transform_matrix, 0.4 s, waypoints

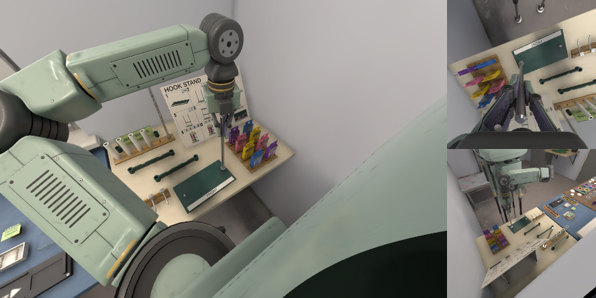R 510 -231 259, 0 -1 -100, 34 94 -1, 9. Base. Camera 219 -42 592, 53 -35 -77, -56 -83 0
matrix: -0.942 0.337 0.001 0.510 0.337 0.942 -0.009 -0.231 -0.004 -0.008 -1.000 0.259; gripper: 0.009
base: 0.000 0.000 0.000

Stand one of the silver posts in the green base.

matrix: -0.942 0.337 0.001 0.509 0.337 0.942 -0.008 -0.231 -0.004 -0.007 -1.000 0.252; gripper: 0.000
